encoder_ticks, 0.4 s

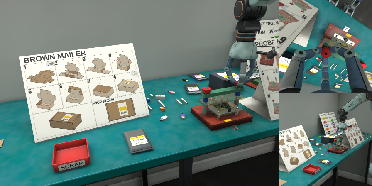R joints 10 3 114 2 52 -97, 381 -63 132, 0 0 -100, 6 100 0, 23, tips 0 -19 146, 18 10 146, -17 8 146. Torso joints 163. Base. Camera -232 486 424, 89 -24 -39, -28 -96 -5
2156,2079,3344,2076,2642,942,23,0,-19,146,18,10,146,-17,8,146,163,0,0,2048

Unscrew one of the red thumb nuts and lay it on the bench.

2152,2076,3346,2070,2643,359,8,0,-7,141,3,-1,138,1,5,138,164,0,0,2048
